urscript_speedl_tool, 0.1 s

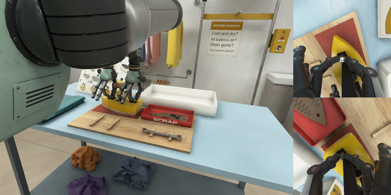R -57 319 846, 0 100 -1, -78 -1 -63, 9, tips 0 -14 145, 23 88 140, 0 12 146, -23 87 140. L -195 321 893, 2 100 0, 72 -1 70, 8, tips 0 14 144, 23 -89 139, 0 -12 146, -23 -90 139. Base. Camera 417, 1 35 94, 100 -3 0

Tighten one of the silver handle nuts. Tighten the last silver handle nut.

speedl(in_tool([0.000, 0.000, 0.006, 0.00, 0.00, 0.00]), a=5) # right
rq_move(255) # right
set_thumb([0.000, 0.000, 0.000]) # right
set_index([0.000, -0.015, 0.005]) # right
set_middle([0.000, 0.000, 0.000]) # right
set_ring([0.000, -0.018, 0.010]) # right
speedl(in_tool([0.000, 0.000, 0.000, 0.00, 0.00, 0.00]), a=5) # left
rq_move(255) # left
set_thumb([0.000, 0.000, 0.000]) # left
set_index([0.000, 0.024, 0.013]) # left
set_middle([0.000, 0.000, 0.000]) # left
set_ring([0.000, 0.010, 0.009]) # left
set_base([0.000, 0.000, 0.00])
